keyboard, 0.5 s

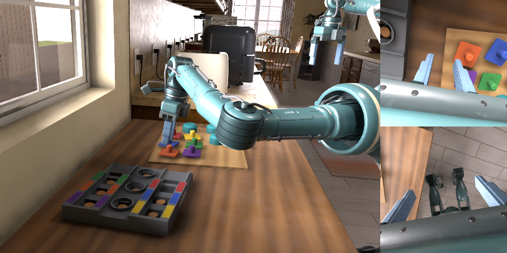R 498 118 1241, 0 100 0, 92 0 39, 110. L -52 328 928, -15 99 3, 20 0 98, 37. Base. Camera 416, 1 30 95, 100 -4 0

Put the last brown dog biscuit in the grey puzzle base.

L> a1 w123 i1 j4
